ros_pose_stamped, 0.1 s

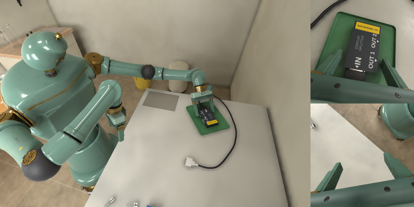R 474 -31 156, -5 -19 -98, -88 47 -4, 92. L 781 346 26, 45 -51 -73, -74 -67 0, 85. Camera 837 -285 718, -36 60 -72, 89 45 -7
right_pose: {position: {x: 0.4741, y: -0.0308, z: 0.1563}, orientation: {x: 0.512, y: -0.853, z: 0.067, w: 0.072}}
right_gripper: {position: 0.0919}
left_pose: {position: {x: 0.7813, y: 0.3462, z: 0.0258}, orientation: {x: 0.851, y: -0.378, z: 0.333, w: 0.150}}
left_gripper: {position: 0.0852}

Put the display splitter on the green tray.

right_pose: {position: {x: 0.4740, y: -0.0309, z: 0.1564}, orientation: {x: 0.512, y: -0.853, z: 0.067, w: 0.072}}
left_pose: {position: {x: 0.7748, y: 0.3527, z: 0.0349}, orientation: {x: 0.851, y: -0.378, z: 0.333, w: 0.150}}
